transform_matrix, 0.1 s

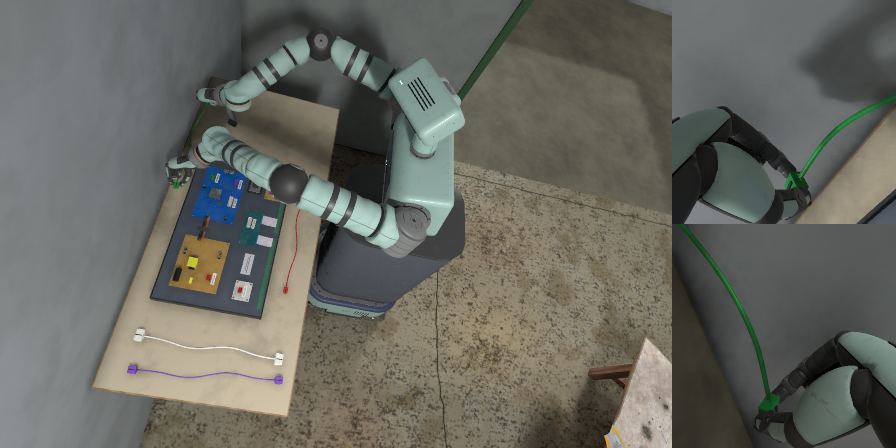R 712 -223 893, 13 -52 -85, 99 5 12, 5, tips 14 28 105, 13 52 106, 5 38 53. L 709 110 904, 9 36 -93, -98 -11 -14, 4, tips 13 -29 104, 13 -54 105, 5 -38 52. Base. Camera 384 667 1960, -13 -45 -88, -97 -13 21
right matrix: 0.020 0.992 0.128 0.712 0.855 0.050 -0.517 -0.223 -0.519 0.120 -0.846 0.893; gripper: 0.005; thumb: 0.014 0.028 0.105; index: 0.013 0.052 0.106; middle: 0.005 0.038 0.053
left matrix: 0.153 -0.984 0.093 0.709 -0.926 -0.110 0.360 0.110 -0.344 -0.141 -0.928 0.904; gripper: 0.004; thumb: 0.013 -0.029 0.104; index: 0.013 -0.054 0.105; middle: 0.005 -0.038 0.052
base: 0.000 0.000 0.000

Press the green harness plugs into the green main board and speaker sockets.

right matrix: 0.105 0.976 0.188 0.711 0.951 -0.043 -0.308 -0.213 -0.292 0.211 -0.933 0.915; gripper: 0.000; thumb: 0.014 0.043 0.100; index: 0.015 0.038 0.101
left matrix: 0.327 -0.929 0.175 0.698 -0.926 -0.278 0.254 0.111 -0.187 -0.246 -0.951 0.922; gripper: 0.000; thumb: 0.014 -0.037 0.101; index: 0.013 -0.046 0.103
